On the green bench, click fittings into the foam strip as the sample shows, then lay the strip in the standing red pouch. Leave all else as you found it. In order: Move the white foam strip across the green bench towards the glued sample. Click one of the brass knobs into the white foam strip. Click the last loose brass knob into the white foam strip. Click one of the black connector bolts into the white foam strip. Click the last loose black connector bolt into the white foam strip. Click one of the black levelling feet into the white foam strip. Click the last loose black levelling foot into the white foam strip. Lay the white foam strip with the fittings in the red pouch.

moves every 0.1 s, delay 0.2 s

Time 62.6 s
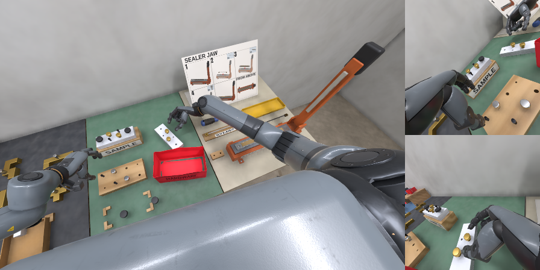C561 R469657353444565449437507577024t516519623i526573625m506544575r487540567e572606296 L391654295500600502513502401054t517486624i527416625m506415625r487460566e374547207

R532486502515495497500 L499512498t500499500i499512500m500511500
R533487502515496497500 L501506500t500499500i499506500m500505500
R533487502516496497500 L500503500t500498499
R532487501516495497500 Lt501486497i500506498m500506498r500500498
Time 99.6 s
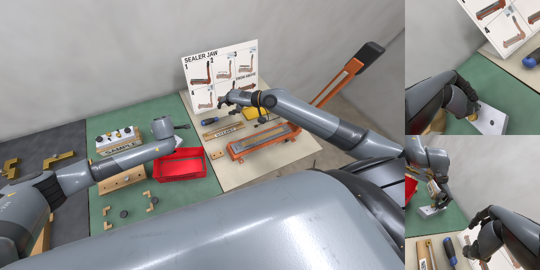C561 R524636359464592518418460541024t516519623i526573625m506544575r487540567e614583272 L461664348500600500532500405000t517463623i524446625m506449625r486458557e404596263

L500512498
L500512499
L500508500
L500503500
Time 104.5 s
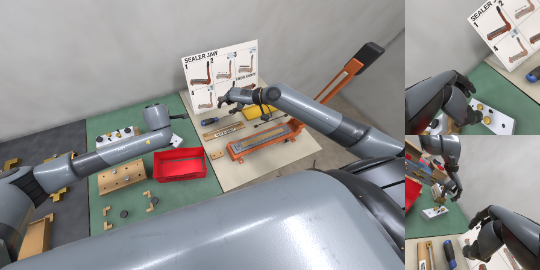C561 R524632359462591515415459533024t516519623i526573625m506544575r487540567e613583273 L460636345500600503532503405044t517483624i526423625m506423625r487460566e397588263

R499488498500492500500 L488489455498498503500e482496477
R499487498500491500500 L486506450498497503500e483501471
R500488499499492500500 L485514449497497504500e485502469
R500489500499493500500 L486517450497497504500e487501469
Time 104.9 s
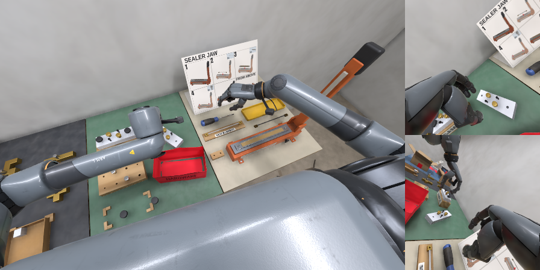C561 R524628358461591511412459523024t516519623i526573625m506544575r487540567e613582276 L455632328496600501535503406044t517483624i526423625m506423625r487460566e389586254

R500491500500493500500 L487519450497497503500e488500468
R500492499500494500500 L487519450497497503500e489499467
R500493499500495500500 L486517450498497504500e490498467
R500495499500496500500 L486517449498497504500e491496467
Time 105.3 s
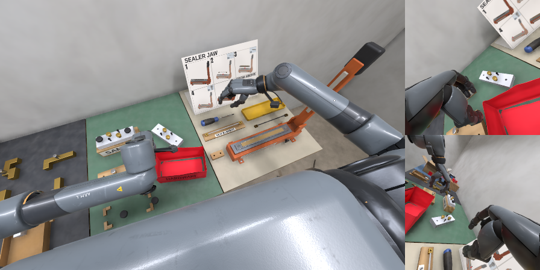C561 R524623358460591506410459514024t516519623i526573625m506544575r487540567e612582279 L448640303490600497540501408044t517483624i526423625m506423625r487460566e383586239

R500496500 L488518450497497503500e493495468
R500497500500499500500 L491519452497497503500e496497471
L502522454497497504500e505510479
L514524459498497504500e514523488
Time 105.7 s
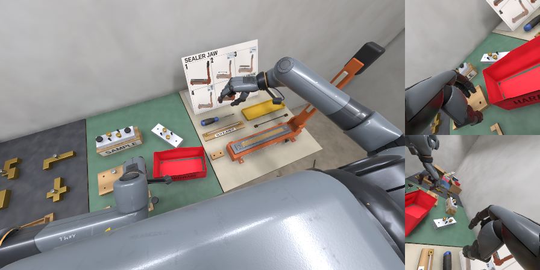C561 R524622357460591505409459511024t516519623i526573625m506544575r487540567e611582280 L443647284486599494544501410044t517483624i526423625m506423625r487460566e380584225

L520526470498497503500
L519526482498498503500
R500500501 L512520492
L504514498
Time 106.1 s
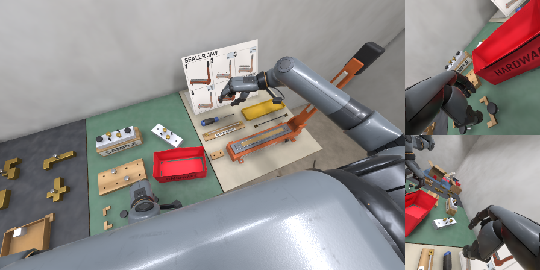C561 R524622357460591505409459511024t516519623i526573625m506544575r487540567e611582280 L451660269481598491547501412044t517483624i526423625m506423625r487460566e387595222

L500509500
L499504500
L500501500
hold
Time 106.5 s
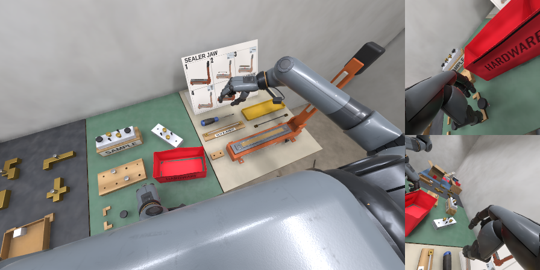C561 R524622358460591505409459511024t516519623i526573625m506544575r487540567e611582280 L451663269481598490547501412044t517483624i526423625m506423625r487460566e389597222

L500500500
hold
hold
L500504501500499500500
L501509502
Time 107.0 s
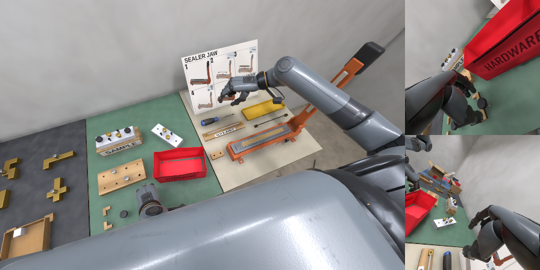C561 R524622358460591505409459511024t516519623i526573625m506544575r487540567e611582280 L451663269481598490547500412044t517483624i526423625m506423625r487460566e389597221

L501512502
L500513501499500499500e501501504
L501512501
L500509500500500500500
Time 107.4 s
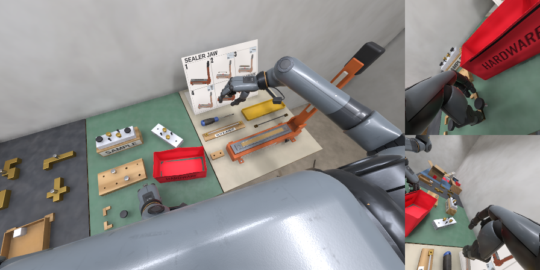C561 R524622358460591505409459511024t516519623i526573625m506544575r487540567e611582280 L451668270482598490548500412044t517483624i526423625m506423625r487460566e390598222

L500504500
hold
L500500500
hold
